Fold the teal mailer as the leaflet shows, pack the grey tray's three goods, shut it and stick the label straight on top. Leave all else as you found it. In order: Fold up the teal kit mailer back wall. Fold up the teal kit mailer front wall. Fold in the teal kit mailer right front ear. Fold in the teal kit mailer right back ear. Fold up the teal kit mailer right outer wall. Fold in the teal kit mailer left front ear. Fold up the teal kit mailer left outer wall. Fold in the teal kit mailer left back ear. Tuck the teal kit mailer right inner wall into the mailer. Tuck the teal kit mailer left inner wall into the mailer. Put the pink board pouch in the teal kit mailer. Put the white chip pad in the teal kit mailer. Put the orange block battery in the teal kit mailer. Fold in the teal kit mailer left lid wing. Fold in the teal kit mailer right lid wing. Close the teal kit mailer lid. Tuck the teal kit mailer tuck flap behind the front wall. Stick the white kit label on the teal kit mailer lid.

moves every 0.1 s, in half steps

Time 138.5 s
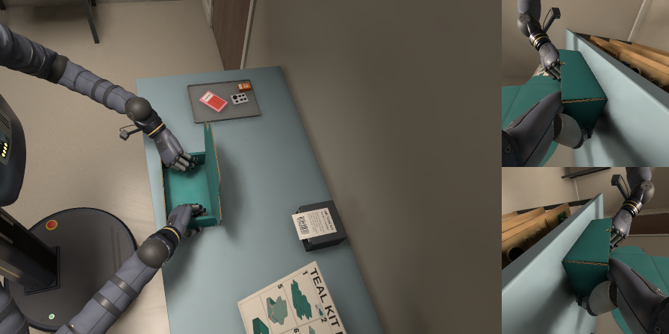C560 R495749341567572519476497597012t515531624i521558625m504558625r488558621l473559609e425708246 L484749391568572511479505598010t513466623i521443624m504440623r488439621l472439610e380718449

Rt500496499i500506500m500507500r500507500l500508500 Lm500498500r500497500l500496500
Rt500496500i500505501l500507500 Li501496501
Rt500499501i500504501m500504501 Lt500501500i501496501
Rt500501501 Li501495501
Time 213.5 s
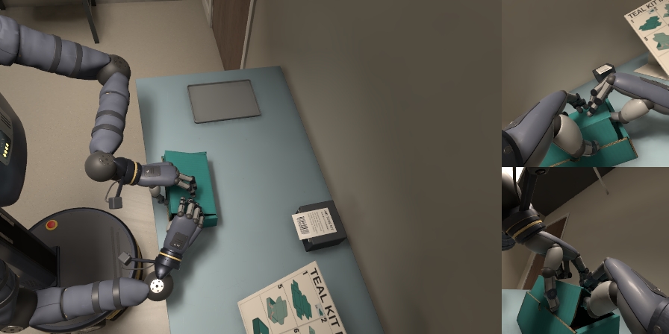C560 R485726348507537593542415531003t512531624i521548625m505548625r488549620l472549609e398730279 L481728353540591489411536473063t515492625i524414626m507414625r490460566l479461560e429697432

Rt500499500i500501501m500501500r500502500l500502500 L467480541501516527500e493470560
Rt499498499i500503501m499503500r500503500l500503500 L468490537501512529500t500502500e494472546
Rt499497499i500505501m499504499r500505500l500504500 L480500524502506523500t500505500
R500502500t500495500i500510500m499510500r500509501l499511501 L491502510t500506500
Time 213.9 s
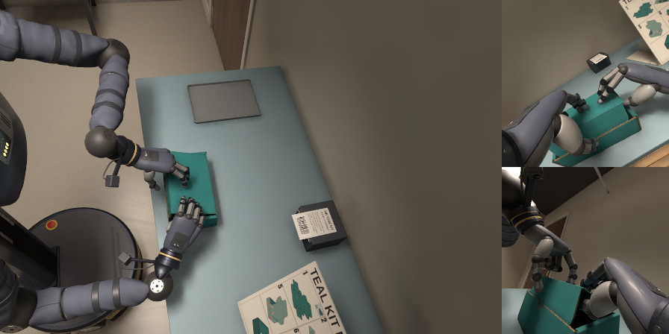C560 R485727348507538592542415532011t512526624i522551626m504552626r488552620l473552609e398730278 L474726360521597488404518481060t515489625i524414626m507414625r490460566l479461560e428692441

Rt502493500i501518499m500516500r500509501l499514500
Rt503495500i499515499r499510501l500510500
R501500496t504497501i499507500m500506500r499507501l500507500
R503502486t504500501r499505501l501504500
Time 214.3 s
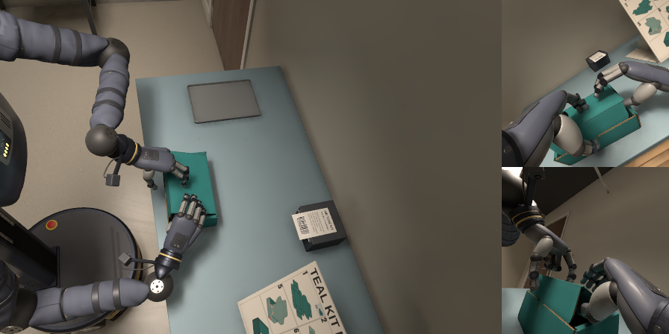C560 R485727347507538592542415532034t514518624i521567625m504567626r488564621l472565609e398730278 L473726360520597488403517481064t515492625i524414626m507413625r490460566l479461560e428692442

R504502474t503502501i500498501m500499500
R506500467t502504500i500498500
R508494459i500499500 Lm499501501
R510482453t500503500
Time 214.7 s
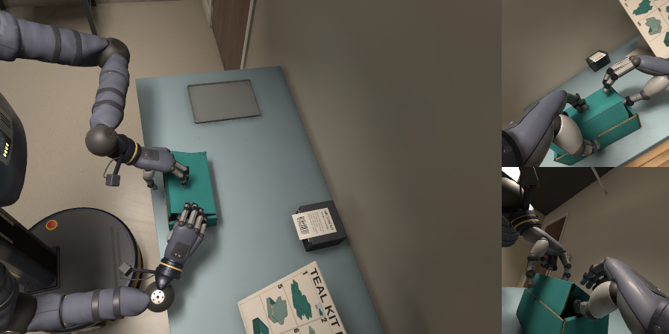C560 R487727341507538592542415532030t517521625i521565626m504566625r487566622l473568609e399729275 L473726360520597488403518481064t515492625i524414626m507413625r490460566l479461560e428692442

R508466451t498503500
R508450454t498504500
R506452467t499505500 L498506500501500502500
R504474484t500505500 L490512498506498501500
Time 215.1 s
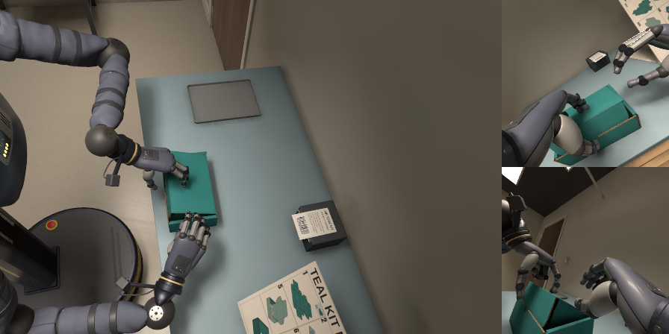C560 R488718331507538592542415532026t515525625i521565626m504566625r487566622l473568609e400727269 L473726360520597489403518481064t515493625i524414626m506413626r490460566l479461560e428692441

L486520497508498502500m500502500
L486526497
L490528498
L492526500m500504499
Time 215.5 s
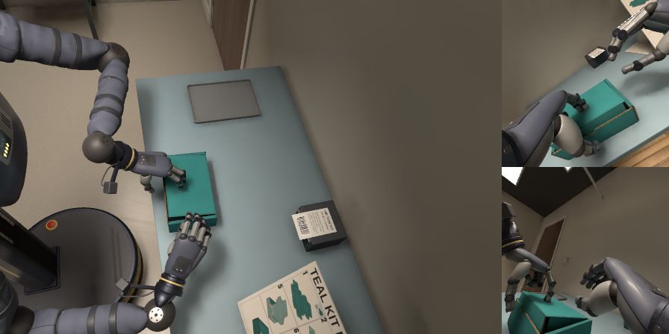C560 R489717331507538592542415532022t516528625i521565626m504566625r487566622l473568609e401727268 L471731360519598492403518481065t515493625i524414626m506412626r490460566l479461560e427694439

L494524500
L496522499m500504500
L498516500m500503500
L498510500
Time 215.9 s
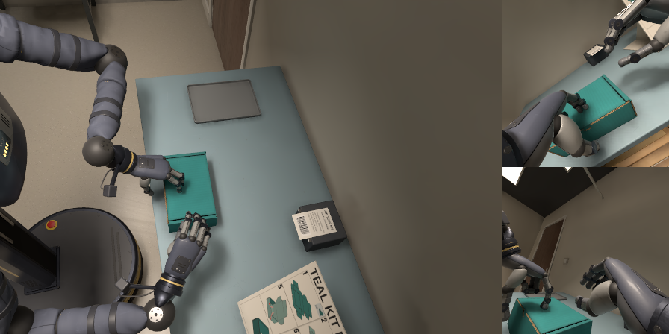C560 R489717331507538592542415532022t516528625i521565626m504566625r487566622l473568609e401727268 L470734360520598492404518481064t515493625i524414626m506413625r490460566l479461560e426696439

L498500500498500500500
L498480500497502495500e505490505
L500462500499502489500m499503500e509484506
L500454500499500487500m500499500e509486504
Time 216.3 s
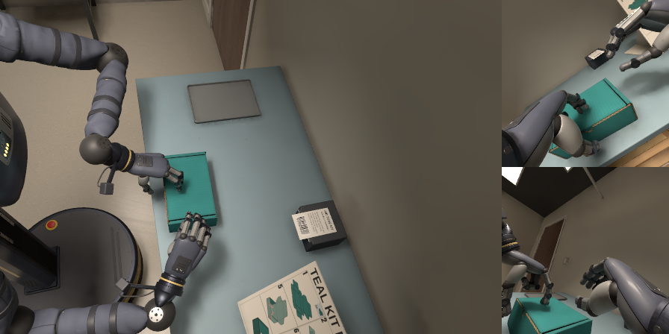C560 R489717331507538592542415532022t516528625i521565626m504566625r487566622l473568609e401727268 L470731360524597491404522482063t515493625i524414626m506416625r490460566l479461560e427695440

L498464500499500489500m500498500e505490503
L498478500
L500490502499500498500
hold
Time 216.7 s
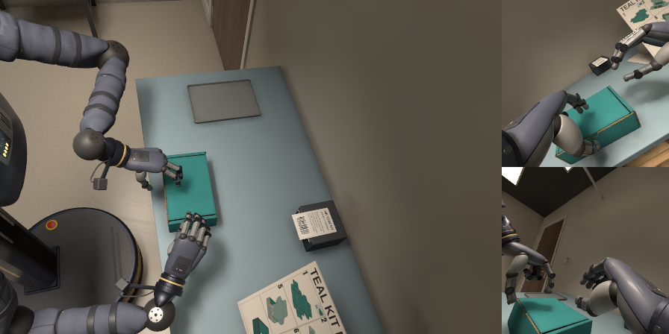C560 R489717331507538592542415532022t516528625i521565626m504566625r487566622l473568609e401727268 L470725360529595490405527482064t515493625i524414626m506414625r490460566l479461560e427693441

L500500500
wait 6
Rt499499500i500502500
Rt499492501i501511502m500505501r500496498
Rt499478502i502525502m501518502r501482486l502489496
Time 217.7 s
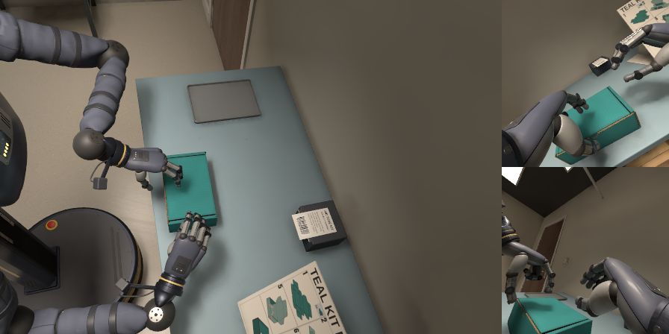C560 R489717331507538592542415532027t515526625i521569626m504567626r487565621l473568609e401727268 L470725360529595490406527482064t515493625i524414626m506414625r490460566l479461560e427693441

Rt500467499i502530500m502530501r503473466l506474480
Rt501470497i502527497m502532499r503481455l507472461
Rt501480497i501516497m502523498r501494462l502484461
Rl500498473
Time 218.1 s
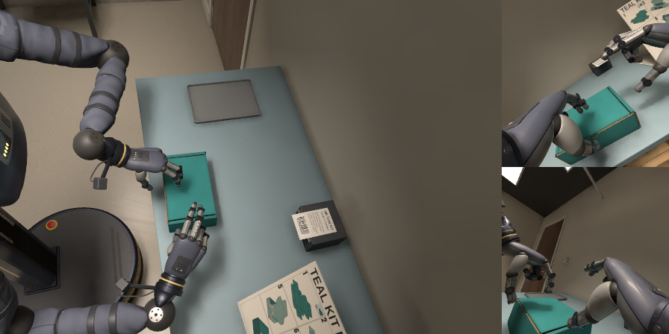C560 R489717331507538592542415532096t515491624i524604625m506602626r490539573l479537572e401727268 L470725360529595490406527482064t515493625i524414626m506414625r490460566l479461560e427693441

Rt500497499m500504499r500500496l500502492
Rr500500498l501500498
Rl501500498 L498498500e492514498
Rl500501497 Le471544491
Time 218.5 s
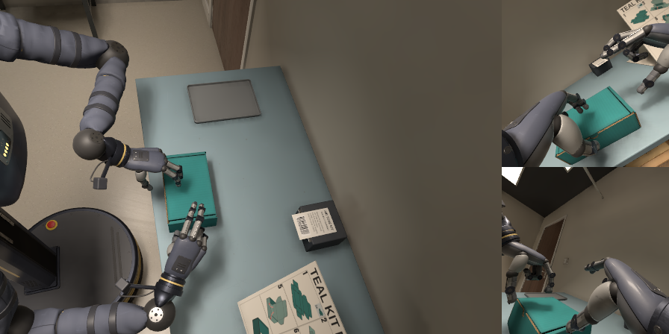C560 R489717331507538592542415532096t515488623i524604625m506606625r490540567l479538562e401727268 L470725360529595490406527481064t515493625i524414626m506414625r490460566l479461560e427694441

Le454564484
Le448568478
L500500500500500498500e445568474
Le442564469
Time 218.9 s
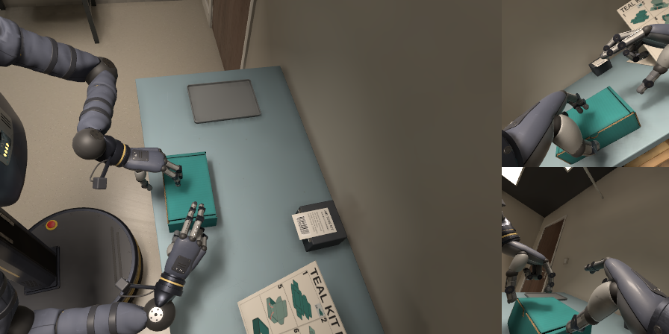C560 R489717331507538592542415532096t515488623i524604625m506606625r490540566l479539560e401727268 L470725360529595490405527482064t515493625i524414626m506414625r490460566l479461560e416709436

Le439560464
Le439556457
Le438552451
Le437546447
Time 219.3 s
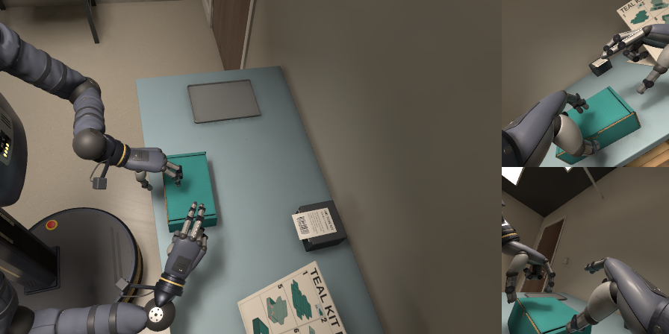C560 R489717331507538592542415532096t515488623i524604625m506606625r490540566l479539560e401727268 L470725360529595490405527482064t515493625i524414626m506414625r490460566l479461560e403721427

Le434542442
Le436536436
Le453524451
hold
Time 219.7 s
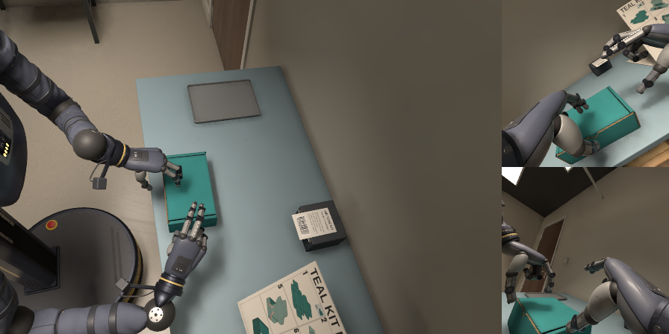C560 R489717331507538592542415532096t515488623i524604625m506606625r490540566l479539560e401727268 L470725360529595490406527482064t515493625i524414626m506414625r490460566l479461560e390728415

hold
hold
R511504499492514498500t500508502i500497501m500497500 L505500522502516500500t500497500i500502500m500503501
R522508495486528497500t500517502i500489501m500488500 L506500541502532500500t500496500i500504500m500505501
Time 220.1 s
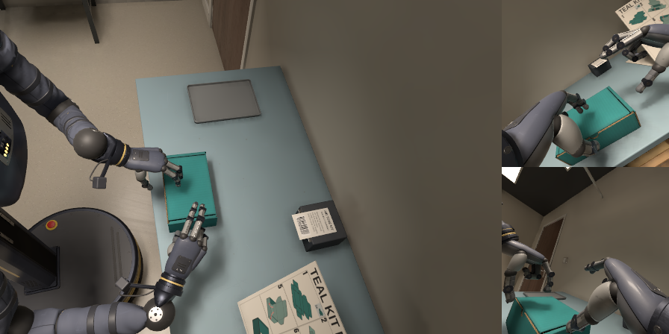C560 R490718330511540591543416532096t515489623i524603625m506606625r490540566l479539560e400727268 L470725361529595490405527486063t515492625i524414626m506415625r490460566l479461560e390728418

R526508496484534498500i500489500m500488500 L508498550500538500500t500496500m500505500
R529508499484534498500t500511500i500492499m500488500e476500498 L508498550500540500500t500496500i500504500m500506500
R533510498484534496500t500509499i500492499m500488500 L510496548502540500500t500496500i500505500m500506500
R540512498483534496500t500511500i500489500m500488500 L510496548502538500500t500496500m500505500
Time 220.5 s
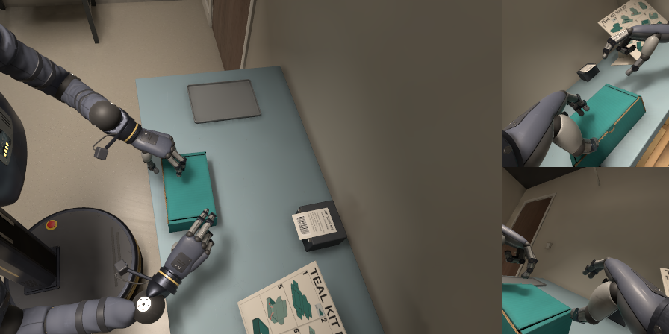C560 R497720329533550580549418530067t515507625i523589625m506589625r490540566l479539560e395727269 L472725372524595483405527515051t515487625i524419626m506422626r490460566l479461560e390722438

R547516502484536498500t500512500i500488500m500488500 L510498548500538500500t500496500i500506500m500506500
R559516505484536498500t500511500i500488500m500488500 L510498550500538500500t500496500i500506500m500506500
R574516509484534496500t500505500 L510498550500538500500t500496500i500506500m500506500
R588518510484534496500t500506499m500496499r500501499l500500499 L512498549502538500500t500496500i500507500m500506500
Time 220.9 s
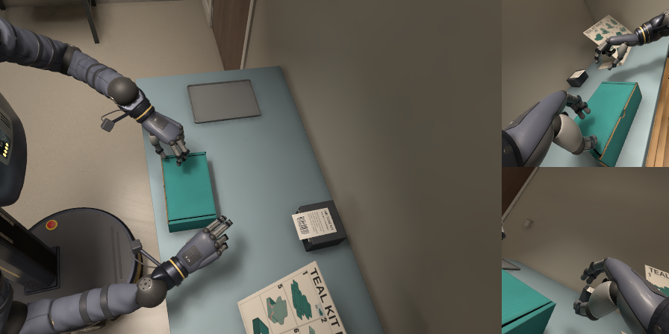C560 R511724330553557562555421526040t515520625i523575625m506574625r490540566l479539560e398728272 L474724382519596478413527541039t515482625i524427626m506430626r490460566l479461560e389711456

R596524512484534498500t499500500i500497500m500497500r500501500l501500500 L512498549502538500500t500495500i500507500m500506500
R600524513484534498500t500503499m500497499e560508573 L512498549501540502500t500495500i500507500m500506500
R601524516482534497500t501515496i499491498m500491498r500500498l500500498e561504586 L512498549500540502500t500495500i500507500m500506500
R601524516482534497500t500504500i500497500m500498500r500499500l500499500e562500607 L512498549500538500500t500495500i500507500m500506500
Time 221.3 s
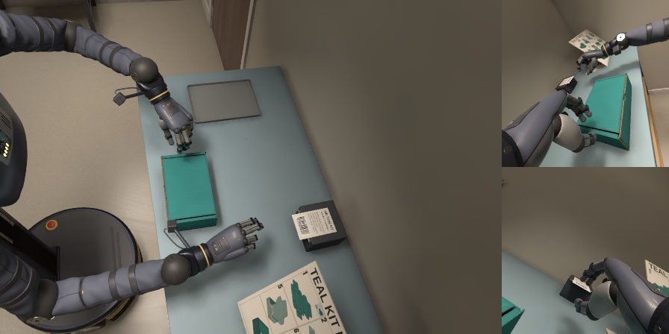C560 R533729331567562540559422521029t515526623i523570625m506569624r490541566l479539559e411730286 L476724392512596475429525565025t515477625i524435626m506437626r490460566l479461560e392699467

R597524516484532498500t501512498i500493499m500495499r500500498l500500498 L510498548500538500500t500494500i500507500m500506500
R589524516488528499500t499493502i501503501m500503501r500500501l500500501 L513498547502538500500t500494500i499507500m500506500
R564520514492518500500m500503501e547480557 L513496547502538500500t500494499i499507499m500506499
R537516507496508501500 L513496545502540500500t500494499i500507499m500506499
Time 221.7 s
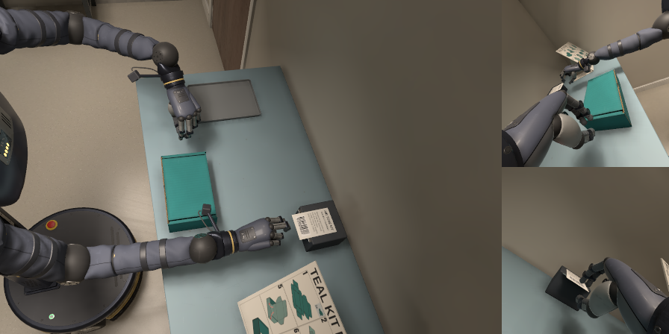C560 R552734334574564521562423517027t515527624i524569625m506569625r490540565l479539559e424727304 L479723403504596474450525583010t515470624i524444626m506445626r490460566l479461560e396695468

R516508502 L513496545502540500500t500495500i500505500m500505500
L512498540502536500500i500503500m500503500
L508498527500522500500t500496500
R500502500 L501500511500508500500t500495500
